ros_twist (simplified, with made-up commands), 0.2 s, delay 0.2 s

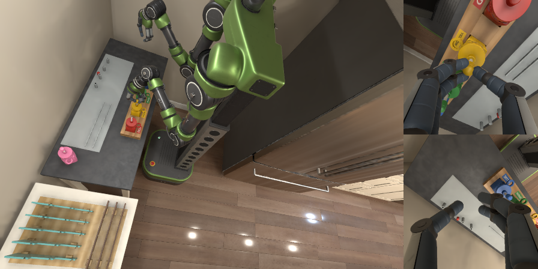R 417 -348 1152, 0 0 -100, -79 61 0, 22, tips 0 -20 146, 12 19 147, -12 19 147. L 355 12 1014, -6 -3 -100, 88 47 -7, 4, tips 0 11 143, 12 -11 146, -12 -9 146. Base. Camera 213 655 2012, -24 -46 -85, -94 -13 33

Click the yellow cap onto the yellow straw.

right_twist: {linear: {x: 0.053, y: 0.029, z: -0.152}, angular: {x: 0.01, y: 0.01, z: -1.10}}
right_gripper: {position: 0.022}
right_thumb: {thumb_x: 0.000, thumb_y: 0.000, thumb_z: 0.000}
right_index: {index_x: 0.000, index_y: 0.000, index_z: 0.000}
right_middle: {middle_x: 0.000, middle_y: 0.000, middle_z: 0.000}
left_twist: {linear: {x: 0.004, y: 0.000, z: 0.005}, angular: {x: 0.00, y: 0.00, z: 0.00}}
left_gripper: {position: 0.008}
left_thumb: {thumb_x: 0.000, thumb_y: 0.043, thumb_z: 0.012}
left_index: {index_x: 0.000, index_y: -0.037, index_z: 0.010}
left_middle: {middle_x: 0.000, middle_y: -0.037, middle_z: 0.011}
cmd_vel: {linear: {x: 0.000, y: 0.000}, angular: {z: 0.00}}
